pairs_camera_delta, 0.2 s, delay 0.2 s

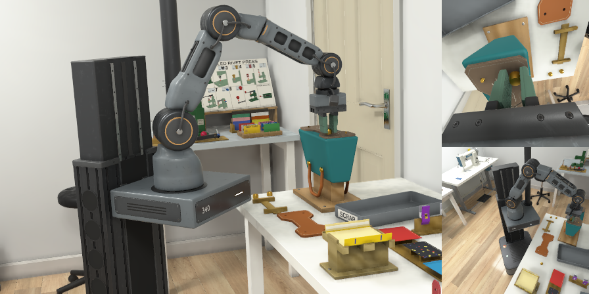R 318 -55 1867, 6 98 18, -98 9 -19, 17. Base. Camera 543, -6 -98 -18

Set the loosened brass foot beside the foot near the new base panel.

position x=+0 y=-3 z=+0 rotation rx=-4.1 ry=-54.4 rz=-10.4 grip=-17 | base forward=+0 left=+0 turn_left=+0.0
